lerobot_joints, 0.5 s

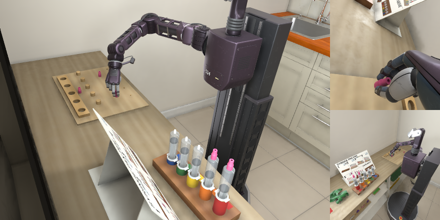R joints 94 74 -108 104 110 -44 -40, 457 -265 94, 0 -1 -100, 53 85 -1, 9, tips 13 29 104, 20 50 105, 5 51 105, -8 34 48, -18 34 43. Torso joints 632. Base. Camera 868 779 765, -46 -69 -56, -86 51 6
{"j1.pos": 93.8, "j2.pos": 73.7, "j3.pos": -108.5, "j4.pos": 103.5, "j5.pos": 110.4, "j6.pos": -44.5, "j7.pos": -40.2, "grip.pos": 11, "thumb_x.pos": 13.0, "thumb_y.pos": 28.9, "thumb_z.pos": 104.2, "index_x.pos": 20.5, "index_y.pos": 50.0, "index_z.pos": 105.4, "middle_x.pos": 4.6, "middle_y.pos": 50.9, "middle_z.pos": 104.8, "ring_x.pos": -8.0, "ring_y.pos": 34.2, "ring_z.pos": 48.1, "little_x.pos": -17.9, "little_y.pos": 34.1, "little_z.pos": 43.2, "t1.pos": 632.3, "forward.pos": 0.0, "left.pos": 0.0, "turn_left.pos": 0.0}

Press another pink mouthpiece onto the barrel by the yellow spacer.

{"j1.pos": 98.9, "j2.pos": 62.6, "j3.pos": -109.2, "j4.pos": 117.6, "j5.pos": 89.9, "j6.pos": -41.2, "j7.pos": -2.8, "grip.pos": 0, "thumb_x.pos": 13.0, "thumb_y.pos": 42.0, "thumb_z.pos": 99.3, "index_x.pos": 18.9, "index_y.pos": 41.9, "index_z.pos": 103.2, "middle_x.pos": 4.6, "middle_y.pos": 45.4, "middle_z.pos": 102.5, "ring_x.pos": -8.5, "ring_y.pos": 35.5, "ring_z.pos": 46.9, "little_x.pos": -17.8, "little_y.pos": 34.9, "little_z.pos": 43.0, "t1.pos": 635.8, "forward.pos": 0.0, "left.pos": 0.0, "turn_left.pos": 0.0}
